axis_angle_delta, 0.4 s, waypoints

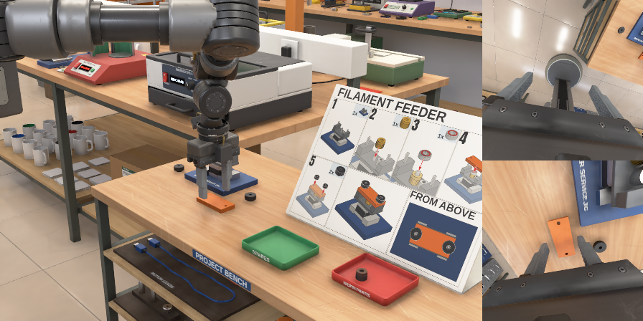R 465 -352 39, 0 0 -100, 100 -10 0, 56. L 373 104 333, 0 0 -100, 0 -100 0, 110. Base. Camera -421 -1260 596, 68 64 -36, 68 -73 -1

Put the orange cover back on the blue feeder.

right position: 0.0 0.0 -2.5; rotation: 0.91 -0.18 0.37 0.2
left position: 0.0 0.0 0.0
base: 0.0 0.0 0.0
